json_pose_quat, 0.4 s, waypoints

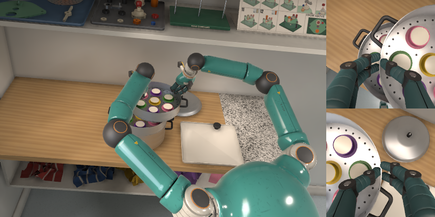R 661 -80 214, 42 -2 -91, -2 -100 1, 0, tips 0 -7 145, 12 7 146, -12 6 146. L 670 151 213, 42 -1 -91, -4 -100 -1, 0, tips 0 6 145, 12 -7 146, -12 -8 147. Base. Camera -370 694 1097, 65 -45 -61, -50 -86 10
{"right": {"position": [0.661, -0.080, 0.214], "rotation": [0.007, 0.977, -0.009, 0.214], "gripper": 0.000, "thumb": [0.000, -0.007, 0.145], "index": [0.012, 0.007, 0.146], "middle": [-0.012, 0.006, 0.146]}, "left": {"position": [0.670, 0.151, 0.213], "rotation": [0.001, 0.976, -0.021, 0.217], "gripper": 0.000, "thumb": [0.000, 0.006, 0.145], "index": [0.012, -0.007, 0.146], "middle": [-0.012, -0.008, 0.147]}, "base": [0.000, 0.000, 0.000]}

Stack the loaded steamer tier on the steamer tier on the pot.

{"right": {"position": [0.667, -0.024, 0.211], "rotation": [0.004, 0.978, 0.008, 0.210], "thumb": [0.000, 0.003, 0.139], "index": [0.012, -0.002, 0.142], "middle": [-0.012, -0.002, 0.143]}, "left": {"position": [0.670, 0.206, 0.210], "rotation": [-0.002, 0.977, -0.004, 0.213], "thumb": [0.000, -0.005, 0.140], "index": [0.012, 0.002, 0.143], "middle": [-0.012, 0.006, 0.140]}}
